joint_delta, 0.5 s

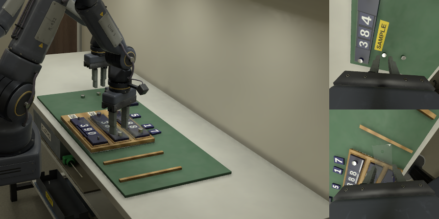R joints -34 35 -25 115 -9 37 80, 404 -131 84, 0 0 -100, -87 -49 0, 48. L joints 18 43 5 82 -29 53 -77, 532 342 56, 0 0 -100, -98 -18 0, 24. Torso joints 469. Base. Camera -213 -1474 726, 46 81 -36, 88 -48 6

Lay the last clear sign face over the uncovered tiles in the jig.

R324559465540598462834491 B500500500
